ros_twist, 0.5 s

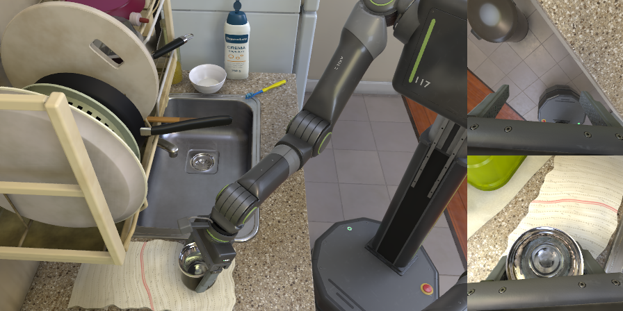R 737 -172 199, 49 -13 -86, -26 -97 -1, 79. L 641 235 245, 0 0 -100, 0 -100 0, 110. Camera 954 200 1021, -46 -51 -73, -74 67 0

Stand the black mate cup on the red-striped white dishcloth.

right_twist: {linear: {x: 0.000, y: -0.001, z: -0.001}, angular: {x: 0.00, y: 0.00, z: 0.00}}
right_gripper: {position: 0.104}
left_twist: {linear: {x: 0.000, y: 0.000, z: 0.000}, angular: {x: 0.00, y: 0.00, z: 0.00}}
left_gripper: {position: 0.110}
